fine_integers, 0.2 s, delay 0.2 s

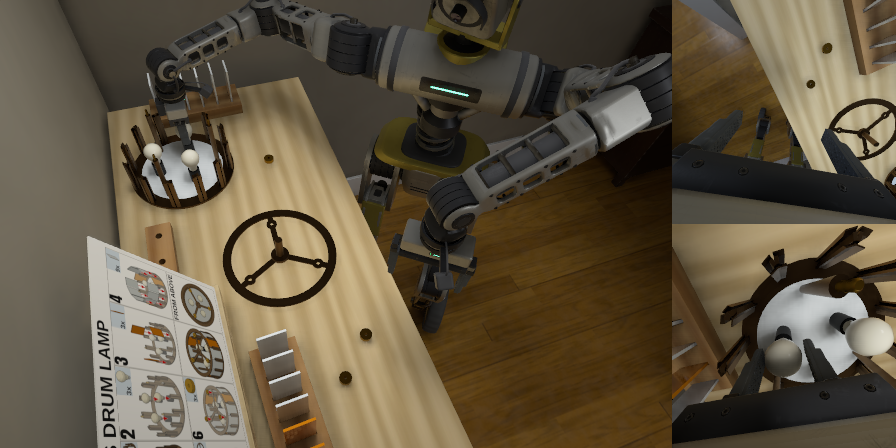R 130 -641 88, 0 0 -100, 81 59 0, 53. L 441 49 246, 0 0 -100, 0 -100 0, 110. Base. Camera 886 0 969, -56 -15 -81, -31 95 4
12952,-64107,8779,14165,28015,-2,5280,44074,4877,24585,-31415,0,13,11000,0,0,0

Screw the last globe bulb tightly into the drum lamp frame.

12931,-64112,8798,945,31382,0,5280,44079,4872,24627,-31420,-3,14,11000,1,0,-3
